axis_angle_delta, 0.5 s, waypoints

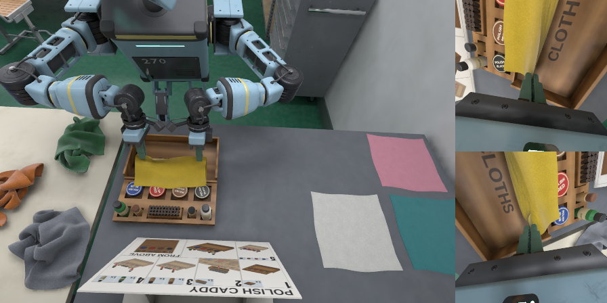R 510 -67 87, 32 -3 -95, 94 -9 32, 2. L 527 131 87, 32 -2 -95, -95 8 -32, 2. Base. Camera 949 174 770, -54 7 -84, 6 100 4

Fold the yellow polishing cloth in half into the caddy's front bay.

right position: -3.2 0.2 -2.2; rotation: -0.11 -0.99 -0.01 3.8; gripper: 0.0
left position: -3.2 0.3 -2.2; rotation: -0.14 -0.99 -0.01 4.2; gripper: 0.0
base: 0.0 0.0 0.0
